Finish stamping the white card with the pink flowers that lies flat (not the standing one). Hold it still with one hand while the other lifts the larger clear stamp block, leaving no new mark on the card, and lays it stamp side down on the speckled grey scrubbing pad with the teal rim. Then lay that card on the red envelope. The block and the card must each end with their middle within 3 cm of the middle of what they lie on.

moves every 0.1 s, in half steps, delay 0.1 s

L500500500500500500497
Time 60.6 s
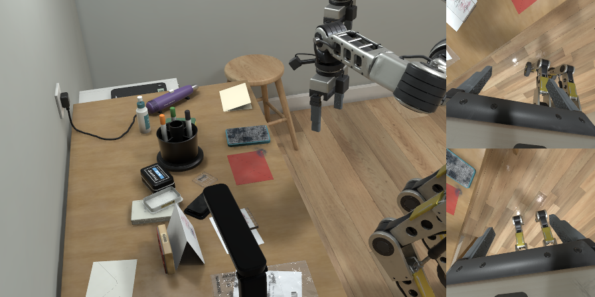C535 R571685647500600500557500582110e626640693 L551694561500600500557500582110e585639497

L492506494500498500500
L480514487499494502497
L461528476501488503500
L442540464501480506497
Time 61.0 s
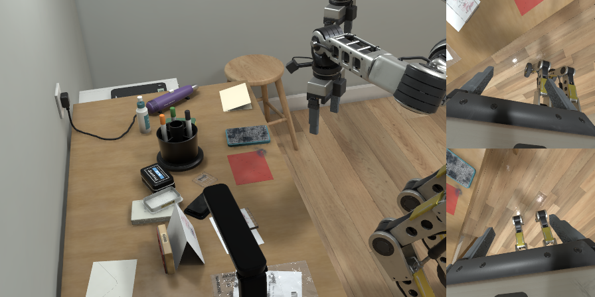C535 R571685647500600500557500582110e626640693 L548696559500600500554501584104e585639497

L433548456502474508500
L430550453501470510497
L432548454501468510500
L435546457501466510497
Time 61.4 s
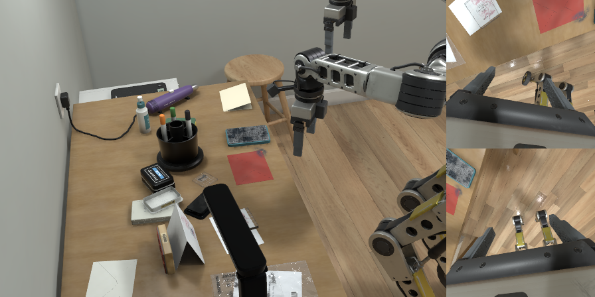C535 R571685647500600500557500582110e626640693 L534706550494600500537502593098e585641496

L437544461501466510500
L439544462501466510497
L440542460501466510500
L442542461499466512500
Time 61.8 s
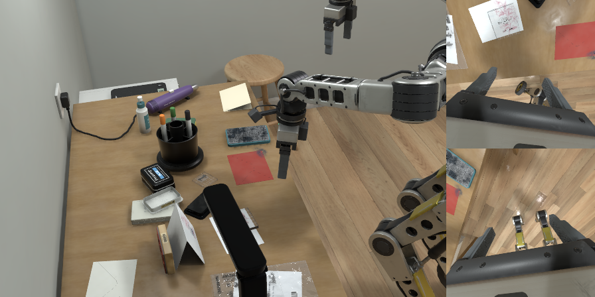C535 R571685647500600500557500582110e626640693 L521716542488599499512503599092e581644496

L439542462499466512500
L439544462501466510500
L436546459501466510500
L432548457501466510500
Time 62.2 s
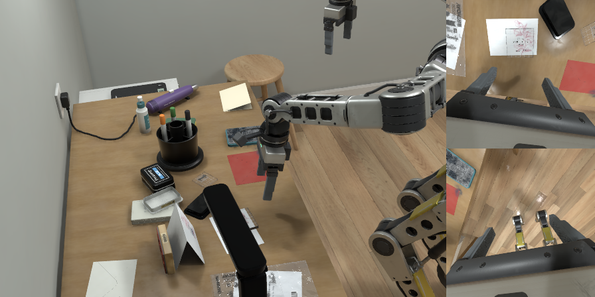C535 R571685647500600500557500582110e626640693 L508725533482598495487503599092e577651497

L429548455501468510500
L429548455501472510500
L440542460500480507500
L457532471499486504500
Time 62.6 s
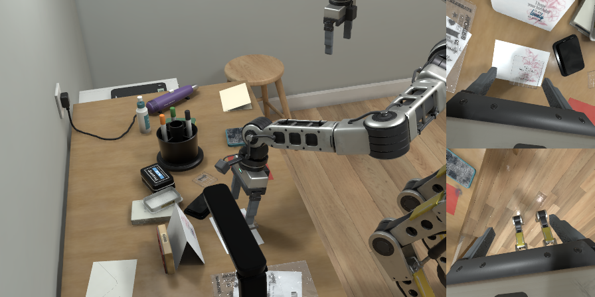C535 R571685647500600500557500582110e626640693 L494735524477597491465501594092e571666499

L474516485
L489506495501498503500
hold
hold
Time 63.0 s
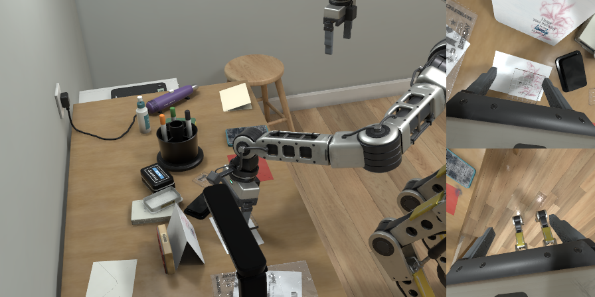C535 R571685647500600500557500582110e626640693 L489739521476597490461500592092e569675501

L497500501
L488504497
L477512492
L467524488
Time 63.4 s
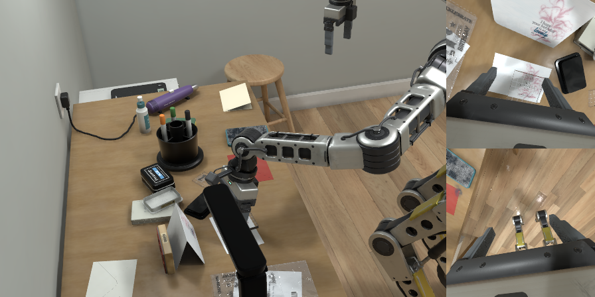C535 R571685647500600500557500582110e626640693 L487739520476596490461500592092e568676501

L464532486
L475532491
L491526496
L498520499
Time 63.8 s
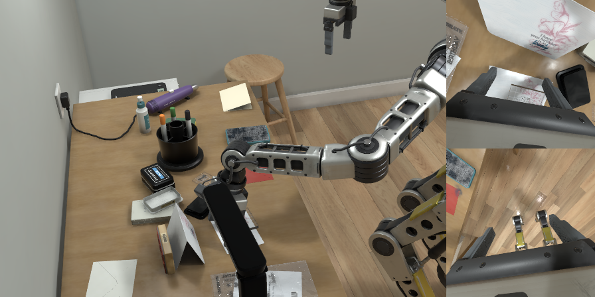C535 R571685647500600500557500582110e626640693 L481746518476597490461500592092e565686507

L500516500
hold
hold
hold
R496512485496500502491 L503506502500496500500
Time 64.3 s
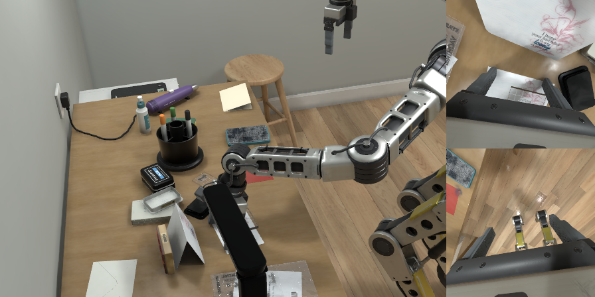C535 R571685647500600500557500582110e626640693 L481747518475596490461500592092e565687507

R491526467491502506481 L505506503500494500500
R486544445484502513500 L512506508501490498500
R481554432477502520491 L519506511501484498500
R480558429473502523500 L526506515501476498500
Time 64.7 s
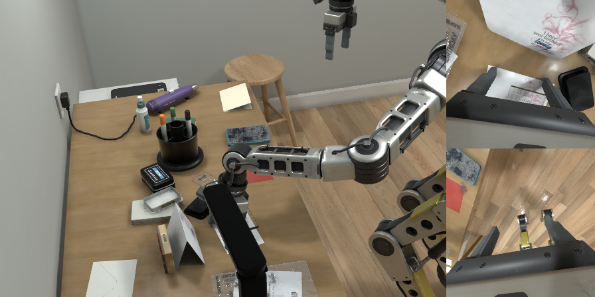C535 R569691641495600494557508582091e625643693 L482747519475596489457500591092e565686507

R481554432472504524490 L531506518501472498500
R483550438472504524500 L533506519501470498500
R484546441470504523491 L535506519501470498500
R485544444470504523500 L535506519501470498500
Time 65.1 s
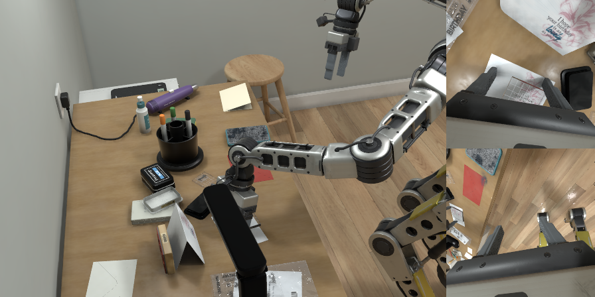C535 R566702626478594475556533576072e623653696 L488747522478596484441500581092e566685505

R486544445472504524490 L537506520501470498500
R487542448471502526500 L536506522501470498500
R486542450471502526491 L536506522501468498500
R486542450472504524500 L538506523501468498500
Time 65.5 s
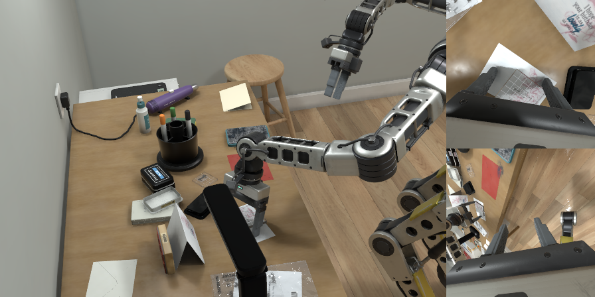C535 R563712614462581456549558565053e623664698 L495747525482596480425500566092e567683503

R487540448470504523492 L536506522501470498500
R487540448470502523500 L538506523501470498500
R487542448472502524500 L538506523501470498500
R485542447472504524500 L538506523501470498500
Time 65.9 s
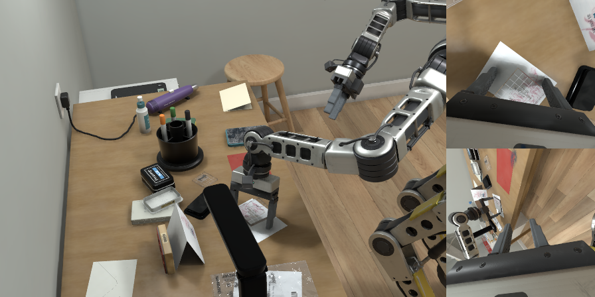C535 R560720604448562442539578549036e624680698 L502747530487596476412500548092e568683503

R485542447472504524500 L538506523501470498500
R483544446472504524500 L538506526501470498500
R485548444472504524500e552636429 L540506527501470498500
R482550440472504524500e566636409 L540506527501468498500
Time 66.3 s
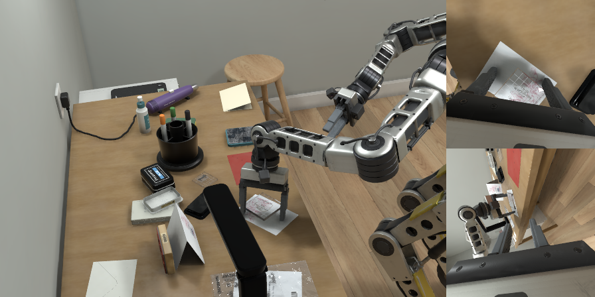C535 R557729592438539432524592530036e629706690 L509747535492596474404500528092e568683503

R482554437472504524500e564618394 L538506526501470498500
R481558432473504523500e550586386 L533506522501474498500
R481558432477504520500 L527506518501480498500
R485548444482504517500 L518506512501486498500
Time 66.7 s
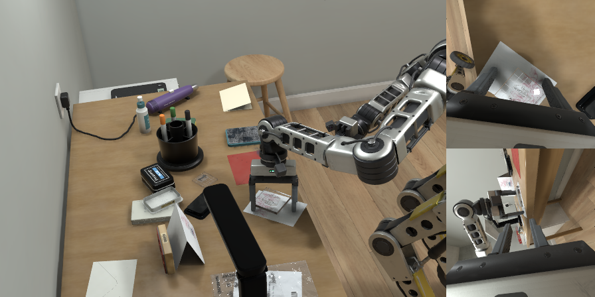C535 R553740578432513428508599510036e641730669 L517747540498596473400500508092e568685503

R488536461488504511500 L513506509501492498500
R492518480
R496506495
hold
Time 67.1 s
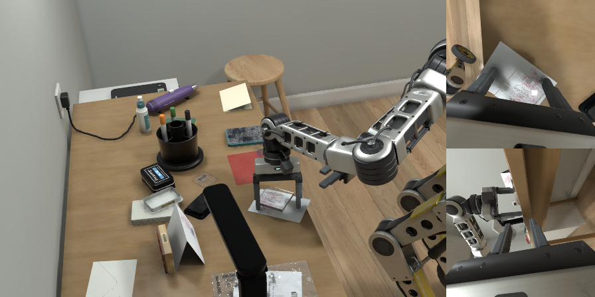C535 R551748569430500429500600500036e641733656 L519747541500596474400500501092e568685503

hold
hold
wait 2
R497502501
hold
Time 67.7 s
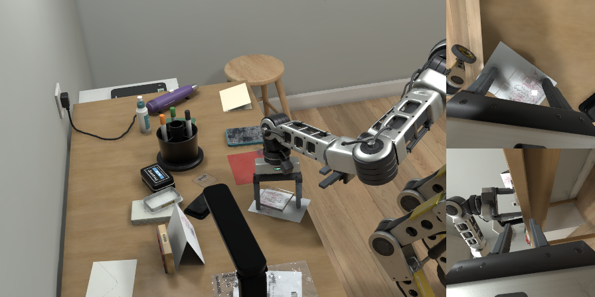C535 R551748569429500429500600500036e641733656 L519747541500596474400500501092e568685503

R498500499
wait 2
L500500500
L499492497500504500500
L497486491500512500500
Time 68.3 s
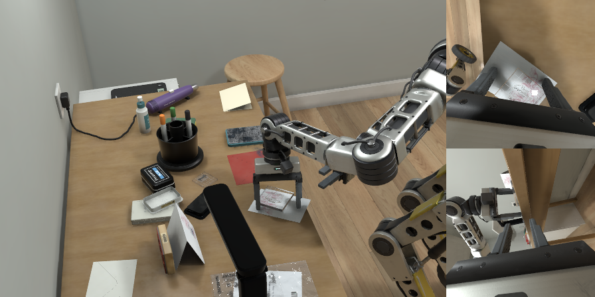C535 R550748569429500429500600500036e641733656 L519747541500597474400500501092e568685503

L496484485500522500500
L492490480500528500500
L491496477500532500500
L493502478500532500500
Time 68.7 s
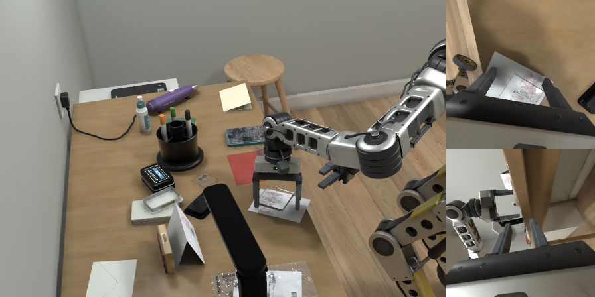C535 R550748569429500429500600500036e641733656 L518745538496596474402500518092e569679501

L494506479500528500500
L496510488500516500500
L497510493500508500500
L498512499
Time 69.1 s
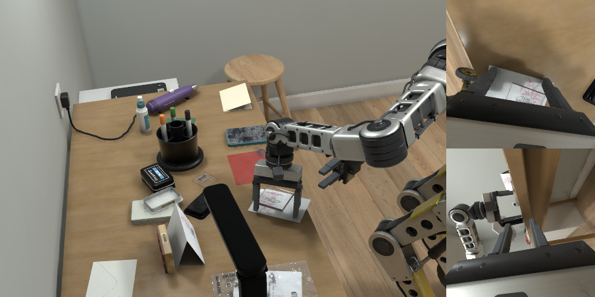C535 R550748569429500429500600500036e641733656 L517746535491596475406500534092e570671499

L500512500
hold
hold
L502506501500498500500
L503506502500494500500
